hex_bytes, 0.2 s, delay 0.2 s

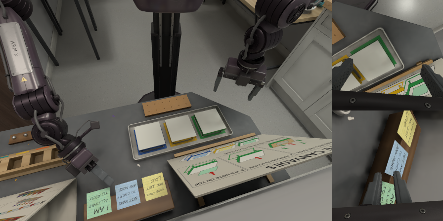R -159 526 107, 64 62 -46, 49 -78 -38, 18. L 246 445 386, 0 100 0, 94 0 -33, 110. Base. Camera 1415, 2 83 56, 100 -2 0

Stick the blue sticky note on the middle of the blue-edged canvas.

7FF81A884800800800D5B7FD803802800800800000800800800
